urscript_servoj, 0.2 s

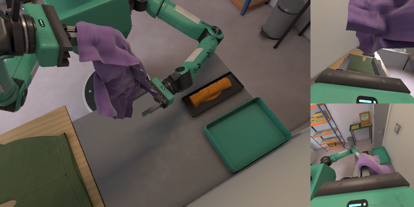R joints 112 19 -39 60 117 -98 -20, 574 -72 1441, 1 86 -51, 100 -1 -1, 2. L joints 67 37 -60 106 133 -25 -54, 595 -26 1087, 14 -99 9, -99 -14 0, 62. Torso joints 515. Base. Camera 899 -113 1767, -38 19 -91, 49 87 -2
servoj([1.9499, 0.3363, -0.6819, 1.0504, 2.0399, -1.7041, -0.3531]) # right
rq_move(250) # right
servoj([1.1660, 0.6485, -1.0462, 1.8454, 2.3277, -0.4326, -0.9352]) # left
rq_move(111) # left
set_torso([0.515])
set_base([0.000, 0.000, 0.0000])

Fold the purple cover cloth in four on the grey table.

servoj([1.9489, 0.3367, -0.6812, 1.0533, 2.0401, -1.7030, -0.3537]) # right
rq_move(255) # right
servoj([1.2247, 0.6053, -1.1102, 1.8483, 2.2758, -0.3210, -0.8662]) # left
set_base([0.000, 0.000, -0.0003])
